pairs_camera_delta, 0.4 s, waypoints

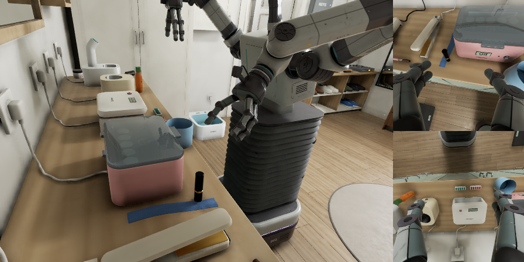R -91 -368 877, -6 89 45, 38 44 -82, 126, tips 0 -75 146, 12 74 147, -12 74 147. L 66 -13 577, -61 79 -10, -51 -29 81, 101, tips 0 59 145, 12 -59 147, -12 -59 147. Camera 392, 6 -89 -45

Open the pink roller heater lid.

R: position x=+0 y=+0 z=+0 | L: position x=-53 y=+32 z=+22 rotation rx=-7.0 ry=-5.7 rz=+9.0 grip=-9 thumb thumb_x=+0 thumb_y=-3 thumb_z=+0 index index_x=+0 index_y=+7 index_z=+0 middle middle_x=+0 middle_y=+7 middle_z=+0
